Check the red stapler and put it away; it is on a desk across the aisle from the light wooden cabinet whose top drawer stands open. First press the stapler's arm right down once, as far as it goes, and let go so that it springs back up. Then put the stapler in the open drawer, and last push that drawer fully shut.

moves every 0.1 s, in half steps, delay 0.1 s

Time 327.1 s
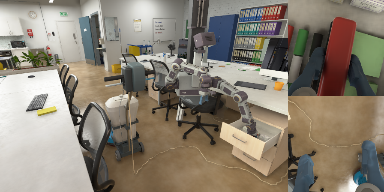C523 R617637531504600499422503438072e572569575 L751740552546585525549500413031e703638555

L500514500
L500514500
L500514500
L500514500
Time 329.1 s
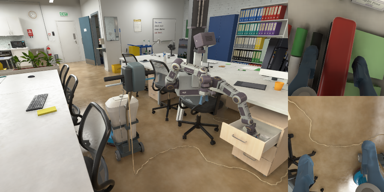C523 R617637531504600499422503438072e572569575 L751742552546585525549500413052e703641556

L497428498500500500460
L490414493500500500460
L477400488502500501460
L464388482502500501460
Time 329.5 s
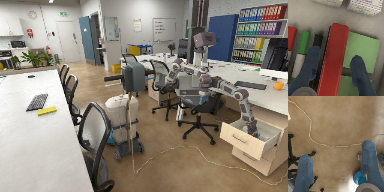C523 R617637531504600499422503438072e572569575 L750732552546586525549499413041e703630554

L453382476
L444382475
L427392478500498500500e463392508
L410408482
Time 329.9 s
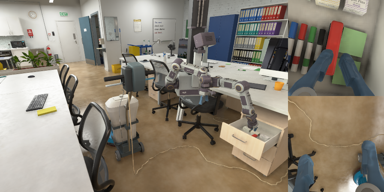C523 R617637531504600499422503438072e572569575 L744714548545586524548499412005e700612553

L389436490500496503500
L376464495
L367486500501496506500
L362500504499496504500
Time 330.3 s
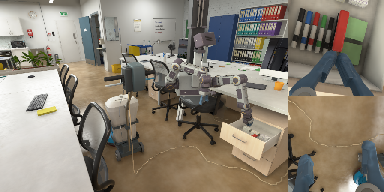C523 R617637531504600500422503438072e572569575 L727702546544586524549499413000e692599554

L360506506498496506500
L364512508499496504500
L385528509499496504500
L414550510
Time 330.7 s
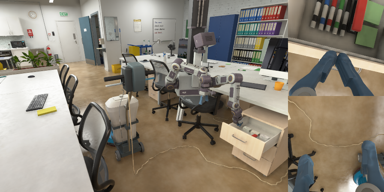C523 R617637531504600500422503438072e572569575 L705702546542588524551499414000e682596552

L451570509500498503500
L480580510
L499576509
L507564507
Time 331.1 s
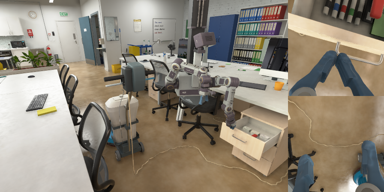C523 R617637531504600499422503438072e572569575 L695712548540588525552500415000e676605549

L507542505499500502500
hold
L502508501
hold
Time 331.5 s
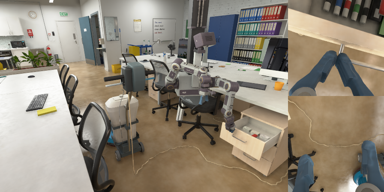C523 R617637531504600499422503438072e572569575 L696720549540588525552500415000e677612548

hold
hold
L513502507e514502500
L527502514e526500501
L538502520
